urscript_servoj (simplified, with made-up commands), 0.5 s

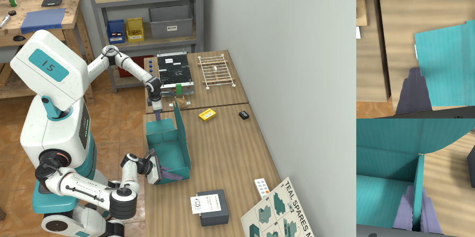R joints 95 36 -121 127 -158 74 -71, 513 -119 28, 78 6 -62, 8 -100 0, 9. L joints 100 54 -109 105 -91 84 -125, 445 300 14, -1 11 -99, 8 -99 -11, 0. Torso joints 279. Base. Camera 468 -977 1212, 5 72 -69, 99 -12 -5
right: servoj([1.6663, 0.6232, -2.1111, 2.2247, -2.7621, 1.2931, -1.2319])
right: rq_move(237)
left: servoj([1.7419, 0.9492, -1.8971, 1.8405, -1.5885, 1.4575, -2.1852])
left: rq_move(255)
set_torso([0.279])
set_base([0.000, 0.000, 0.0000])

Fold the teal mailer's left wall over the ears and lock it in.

right: servoj([1.6361, 0.6204, -2.1313, 2.2017, -2.8154, 1.2912, -1.2100])
right: rq_move(246)
left: servoj([1.8054, 0.9082, -1.8373, 1.8373, -1.5093, 1.5435, -2.1616])
set_torso([0.278])
set_base([0.000, 0.000, -0.0002])
